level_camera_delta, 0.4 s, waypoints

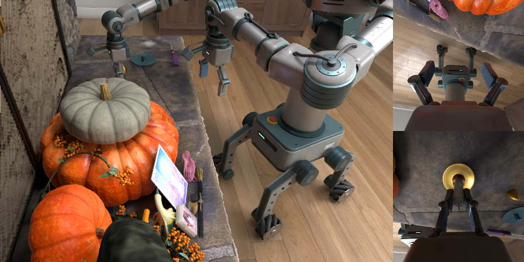R -259 647 1054, 0 100 -1, -42 1 91, 22. L 82 484 773, 0 100 0, -47 0 88, 96. Base. Camera 737, 5 65 76, 100 -7 0

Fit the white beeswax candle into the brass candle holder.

R500505501500499500479 L500500500500500500500 B500500500
